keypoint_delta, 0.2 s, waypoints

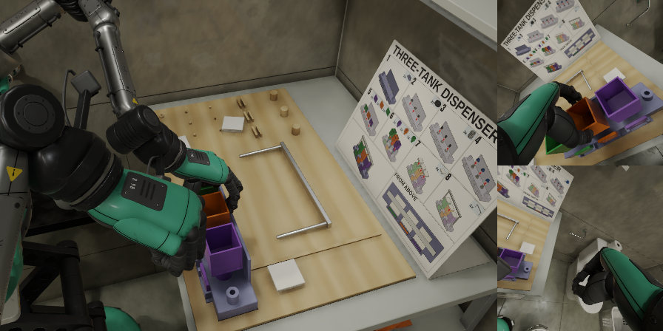R -81 406 290, -1 100 0, 100 1 -3, 0, tips 15 37 123, 18 48 125, 7 44 68, -10 41 61, -22 40 55. L -66 590 524, -1 100 1, -95 0 -31, 51, tips 16 -13 124, 24 -79 125, 6 -79 125, -10 -43 56, -22 -42 51. Base. Camera 729, 0 68 73, 100 0 0

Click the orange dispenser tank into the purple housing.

R500500500t501503499i499502500m500500500r500500500l500500500 L500506500514501504487501495t502477496i499512499m500510498r500500500l500500500 B500500500
